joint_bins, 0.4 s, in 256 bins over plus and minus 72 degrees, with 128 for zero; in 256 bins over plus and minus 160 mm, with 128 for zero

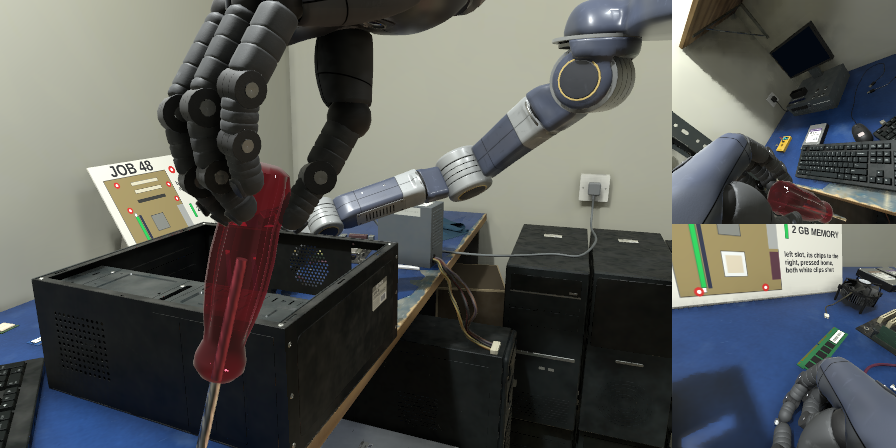R joints 41 54 -83 52 14 -51 110, 670 -362 -4, 39 17 -90, 40 -92 0, 0, tips 18 36 106, 20 52 108, 7 43 68, -10 40 61, -21 40 55. L joints 93 101 -74 109 66 -65 50, 475 456 363, 23 15 -96, -86 -42 -27, 22, tips 14 -30 124, 20 -69 125, 3 -65 125, -13 -62 121, -28 -65 109. Torso joints 669. Base. Camera 416 705 411, 9 -97 -24, -100 -9 -2

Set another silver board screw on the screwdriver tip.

130 129 129 132 129 125 126 0 128 128 128 128 128 128 128 129 126 128 128 127 127 128 126 128 128 128 128 128 128 128 20 128 128 128 128 128 128 128 128 128 128 128 128 128 128 128 128 128 128 128
